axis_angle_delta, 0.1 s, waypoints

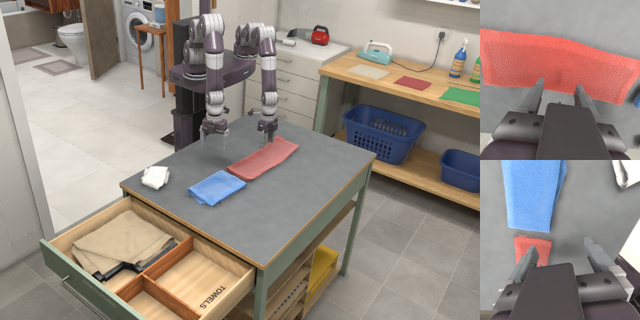R 321 -363 993, 0 0 -100, -95 -31 0, 92. L 411 -94 929, 0 1 -100, -1 -100 -1, 61. Base. Camera 1363 -1584 1911, -51 69 -52, 79 61 4

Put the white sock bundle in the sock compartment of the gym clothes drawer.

right position: 0.0 0.0 0.0; rotation: -0.22 -0.14 -0.97 0.6
left position: 0.2 0.1 -2.1; rotation: -0.50 -0.43 -0.75 0.3
base: 0.0 0.0 0.0
